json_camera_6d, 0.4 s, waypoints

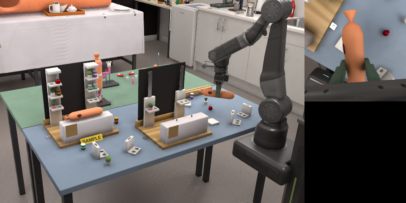R 348 -42 1851, -2 91 40, 29 -38 88, 39. Base. Camera 1607, 3 -92 -40
{"arm": {"position": [0.348, -0.042, 1.851], "rotation": [-0.957, -0.137, 0.256, 0.290, -0.379, 0.879], "gripper": 0.039}, "base": [0.000, 0.000, 0.000]}

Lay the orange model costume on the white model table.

{"arm": {"position": [0.245, -0.006, 1.747], "rotation": [-0.987, 0.039, -0.156, -0.157, -0.433, 0.887], "gripper": 0.034}, "base": [0.000, 0.000, 0.000]}
